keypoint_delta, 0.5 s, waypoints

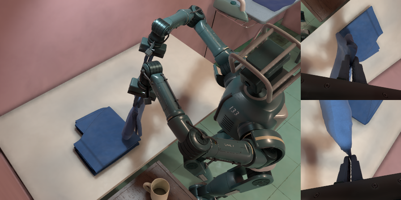R 12 947 1017, -26 97 3, -96 -26 12, 4. L -24 955 780, -26 97 3, -95 -26 15, 8. Base. Camera 2107, 2 77 64, 100 -3 0

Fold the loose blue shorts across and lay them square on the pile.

R502498503503501498494499499 L503500502503500498495498499 B510511528
